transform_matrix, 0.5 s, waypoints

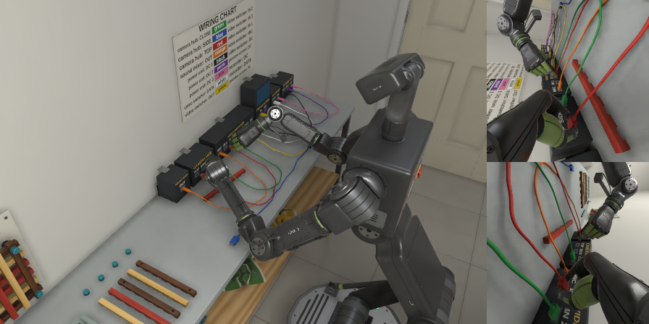R 639 -153 903, 72 3 -70, -2 100 2, 7, tips 16 32 124, 15 62 126, 7 45 62, -10 43 56, -22 42 51. L 637 55 902, 71 -1 -70, -1 100 -2, 7, tips 17 -31 124, 15 -62 126, 6 -45 62, -10 -43 56, -22 -42 51. Base. Camera -106 1000 1911, 41 -67 -62, -86 -51 -1
right matrix: -0.698 -0.019 0.715 0.639 0.004 1.000 0.030 -0.153 -0.716 0.024 -0.698 0.903; gripper: 0.007; thumb: 0.016 0.032 0.124; index: 0.015 0.062 0.126; middle: 0.007 0.045 0.062; ring: -0.010 0.043 0.056; little: -0.022 0.042 0.051
left matrix: -0.704 -0.007 0.711 0.637 -0.018 1.000 -0.008 0.055 -0.710 -0.018 -0.704 0.902; gripper: 0.007; thumb: 0.017 -0.031 0.124; index: 0.015 -0.062 0.126; middle: 0.006 -0.045 0.062; ring: -0.010 -0.043 0.056; little: -0.022 -0.042 0.051
base: 0.000 0.000 0.000

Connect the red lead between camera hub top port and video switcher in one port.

right matrix: -0.745 -0.047 0.666 0.645 -0.031 0.999 0.035 -0.153 -0.667 0.006 -0.745 0.899; gripper: 0.000; thumb: 0.017 0.045 0.120; index: 0.017 0.049 0.121; ring: -0.010 0.043 0.055
left matrix: -0.717 0.029 0.696 0.643 0.031 0.999 -0.010 0.054 -0.696 0.015 -0.718 0.899; gripper: 0.000; thumb: 0.016 -0.045 0.120; index: 0.017 -0.047 0.121; little: -0.021 -0.041 0.052
